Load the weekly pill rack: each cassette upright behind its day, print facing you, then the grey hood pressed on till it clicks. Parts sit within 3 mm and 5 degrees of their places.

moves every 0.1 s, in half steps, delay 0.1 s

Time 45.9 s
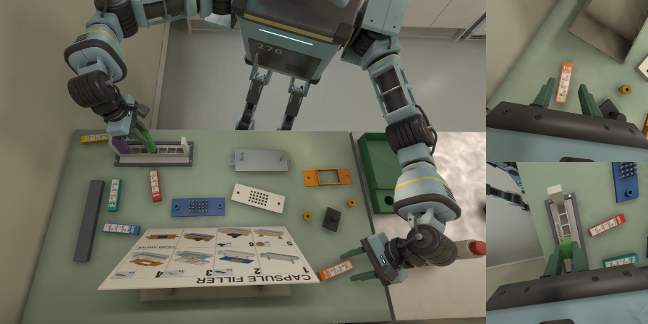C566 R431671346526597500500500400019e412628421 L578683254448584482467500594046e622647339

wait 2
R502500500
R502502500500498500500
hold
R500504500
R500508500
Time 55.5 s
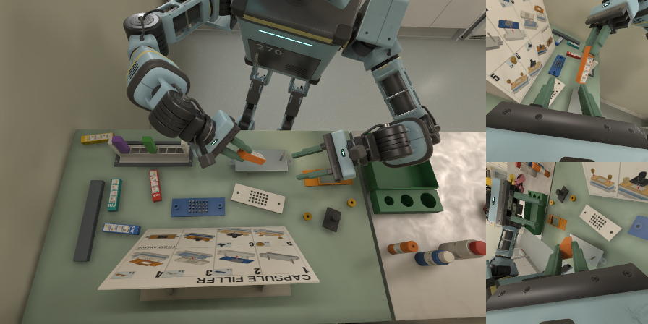C566 R502644321569572496438557446019e440621392 L537645313412547493484485598046e641661350

R381494557469456529500e443482553
R379498558473454528500e449484551
R377502556475452528500e454486552
R380506553477450527500
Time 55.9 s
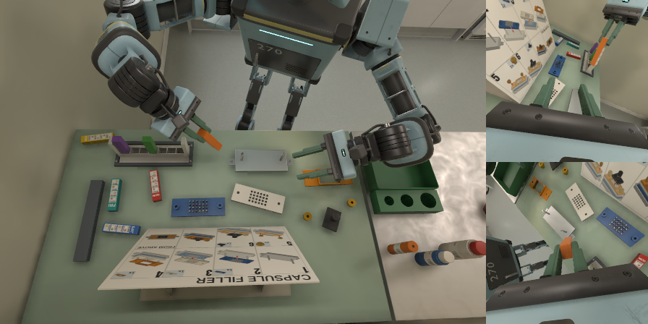C566 R473644335551586498456524414019e424617407 L538645313412547493484485598046e642661350

R384510551477446529500
R397518544479444529500
R416528536483444528500
R443550522490458520500
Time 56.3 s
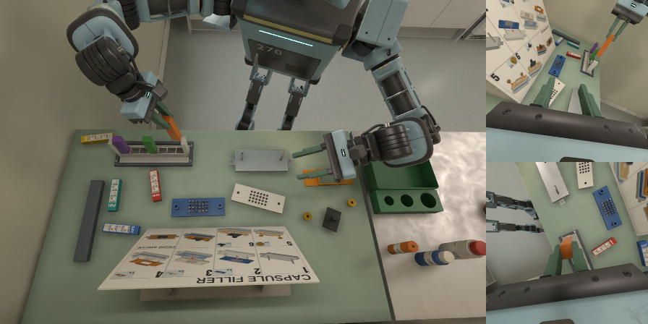C566 R452647344535594500487504401019e419617414 L537645313412547493484485598046e641661349

R475578509496480509500
R494588501
R500578498e491528508
R500558500 Le496502501
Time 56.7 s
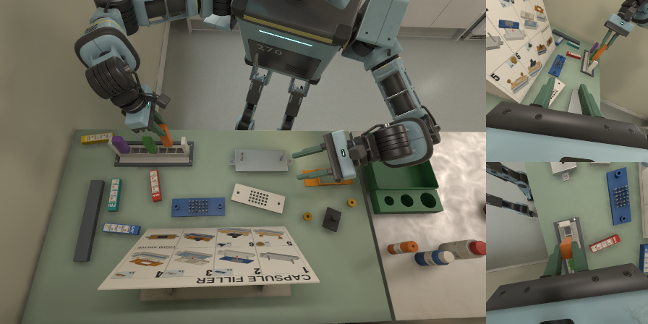C566 R447663346528596501501501400019e415624418 L537645313412547493484485598046e641661350

R500538500
R500524500
hold
hold
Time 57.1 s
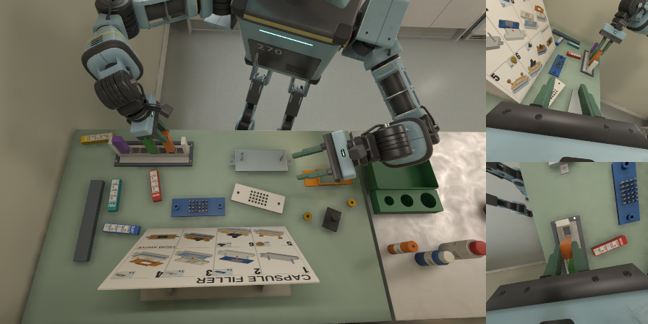C566 R447671346528596501501501400019e414628419 L537645313412547493484485598046e641662350

hold
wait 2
R500500500500500502500
R502502502
R502504502
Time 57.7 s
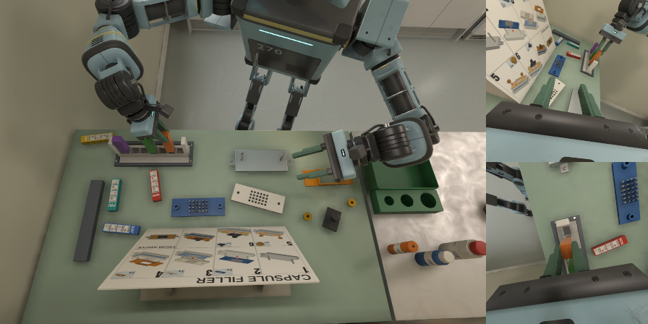C566 R447671346527596501501501400019e414628419 L537645313412547493484485598046e641662350

R500508502
R500512500
R500512500
R500510500
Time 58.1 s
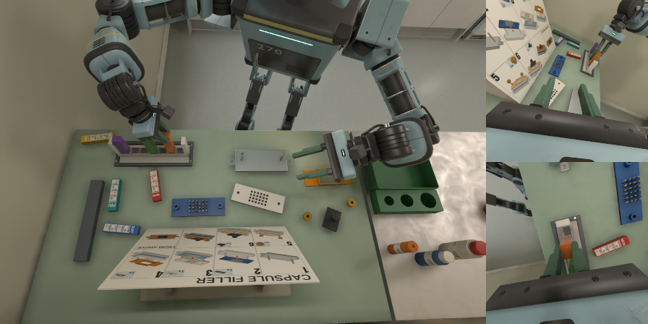C566 R447673346527596501501501400019e414628419 L537645313412547493484485598046e641662350

R500510500
R500512500
R500512500
R500510500
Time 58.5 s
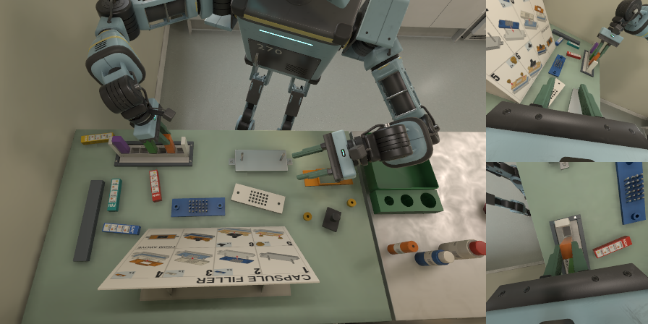C566 R447675346527596501501501400019e414630419 L537645313412547493484485598046e641662350

R500510500
R500512500
R500512500
R500510500
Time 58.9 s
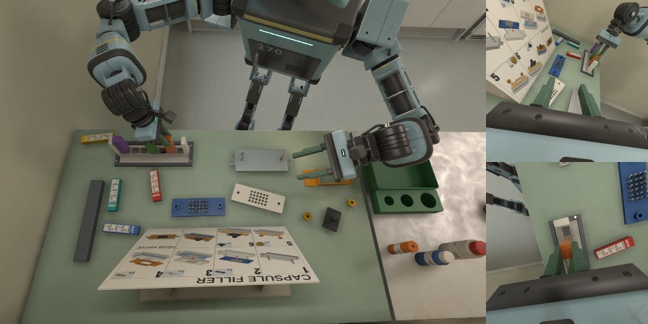C566 R447678346527596501501501400019e413631419 L537645313412547493484485598046e641662350

R500510500
R500508500
R500500500
hold
hold
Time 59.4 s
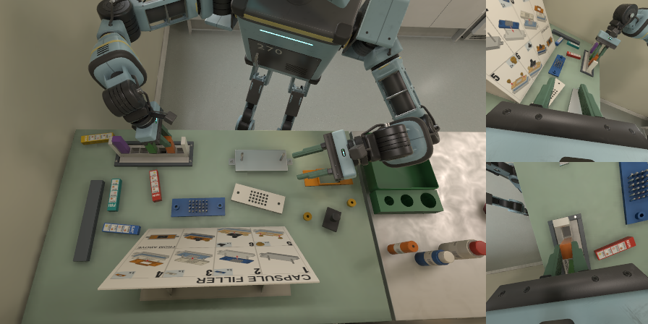C566 R447678346527596501501501400019e413631419 L537645313412547493484485598046e641662350

hold
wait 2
R500500500500500500515 L502498512491504496500
L506498527482508491500
L508498539471512488500
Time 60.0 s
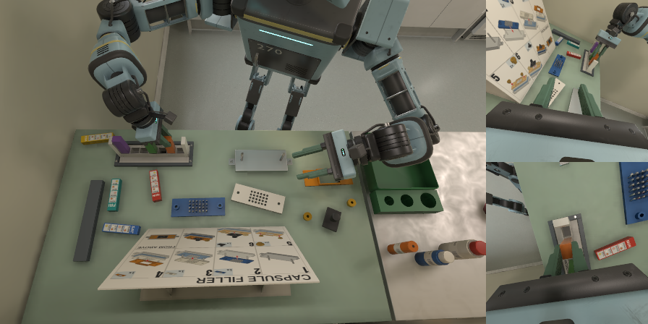C566 R447678346527596501501501400024e413631419 L538645314412548493485488598046e641661350

R500496500 L507498545464518483500
R500476500 L507498543468518482500
R500452500498502502500 L507498535474514485500
R506444499489506506500 L505498525482510491500
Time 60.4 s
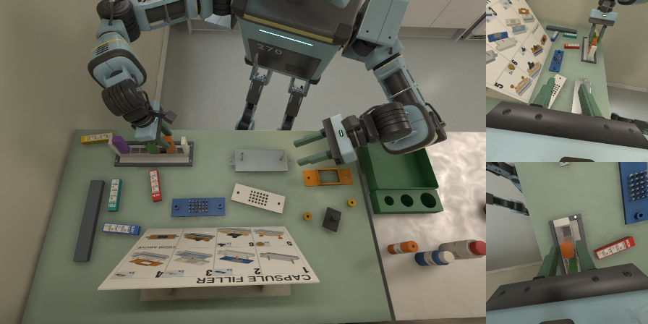C566 R447675346527596501501501400034e414629419 L539645324418556490498515599046e644657350

R516446497480512512500 L503498516489506496500
R536454495470520521500 L502498508
R554462493460524525500
R572468493458524523500
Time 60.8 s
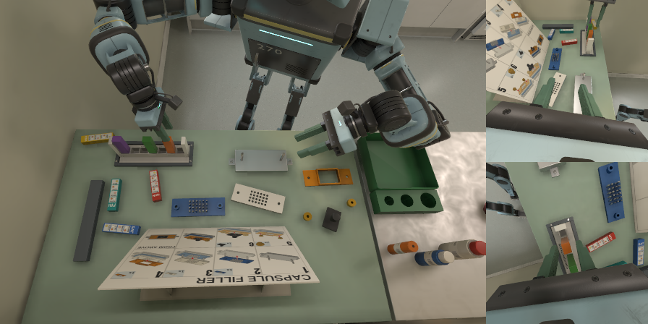C566 R453664345514597481490482402034e412624423 L540644327419558489502522597046e645657350

R583470495457524521500
R591472497459522521500e524466466
R596472499459522519500
R596472499459522517500
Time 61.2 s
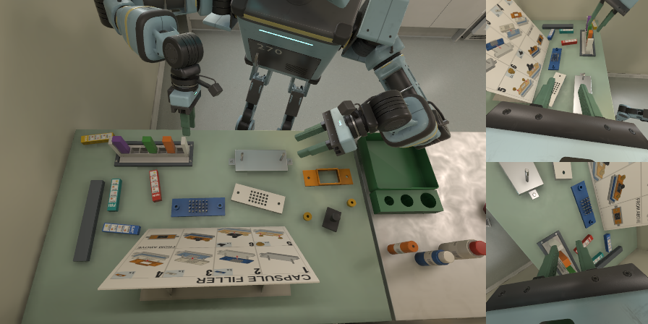C566 R468658345495589454481454413034e414619420 L540644327419558489502522598046e645657350

R594474499460520516500 L500502500
R582474499462518516500
R566476501468514511500
R546484503481508506500e551480461
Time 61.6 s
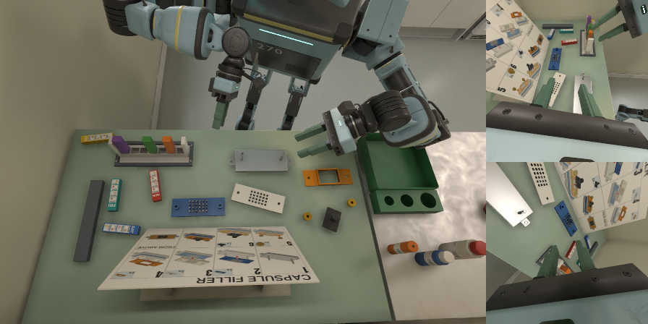C566 R488652345476569432477428435034e428612404 L540644327419558489502522598046e645657350

R529490502e534482479
R513496501498502500500
R504498499
hold
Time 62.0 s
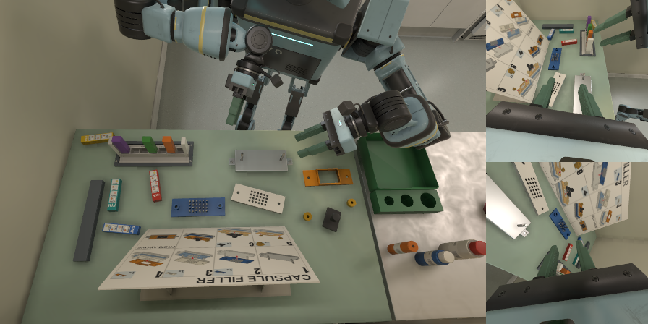C566 R496649345471562427477421443034e436609398 L540644327419558489502522598046e645657350

R500500500
hold
hold
B503499496
B511498485
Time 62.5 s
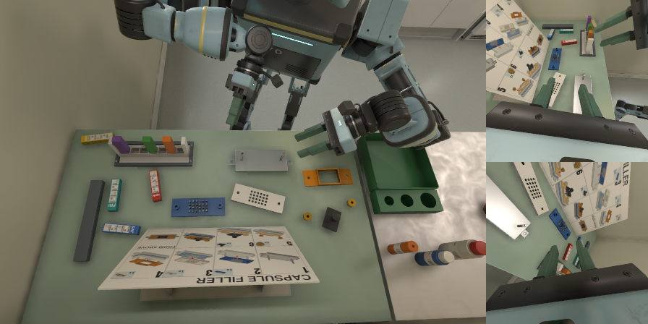C566 R496649345471562427477421443034e437609398 L540644327419558489502522598046e645657350

B522496469
R495504495502500500500 B533493454
R494504493 B542490443
B547489436
